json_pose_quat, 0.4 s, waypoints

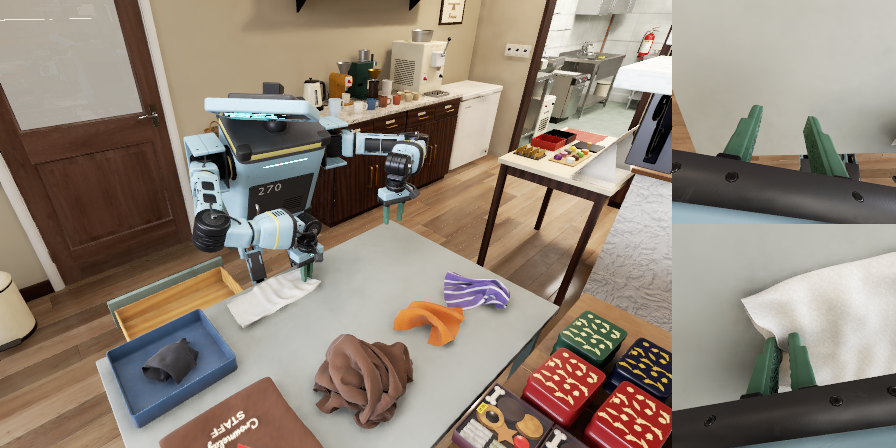R 383 -48 815, 0 -7 -100, 21 -98 7, 12. L 448 270 989, 0 0 -100, -10 -99 0, 44. Base. Camera 1312 -496 1649, -73 45 -51, 52 85 0
{"right": {"position": [0.383, -0.048, 0.815], "rotation": [0.033, 0.994, 0.104, -0.002], "gripper": 0.012}, "left": {"position": [0.448, 0.270, 0.989], "rotation": [0.002, -0.999, 0.051, 0.001], "gripper": 0.044}, "base": [0.000, 0.000, 0.000]}

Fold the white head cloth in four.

{"right": {"position": [0.383, -0.053, 0.814], "rotation": [0.042, 0.994, 0.101, 0.001], "gripper": 0.005}}
